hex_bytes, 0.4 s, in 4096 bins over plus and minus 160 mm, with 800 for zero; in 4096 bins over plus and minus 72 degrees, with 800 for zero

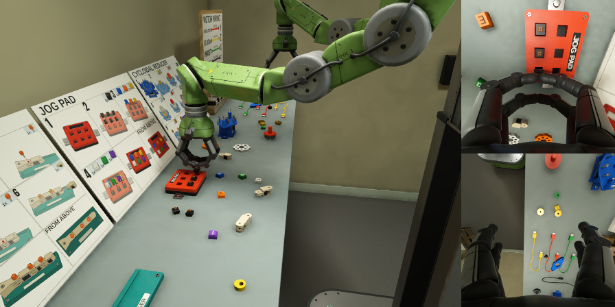R 204 240 1339, 0 100 0, -100 0 8, 126, tips 18 -74 147, 18 74 147, -18 74 147, -18 -74 147. L -93 408 861, 0 100 0, -98 0 19, 0, tips 19 9 131, 18 -8 131, -18 -6 130, -18 6 130. Base. Camera 445, 0 40 92, 100 1 0

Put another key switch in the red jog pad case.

8008008008008008000008008008008008008008008008008008008007F9801826800800800FFF800800800800800800800800800800800800800800800
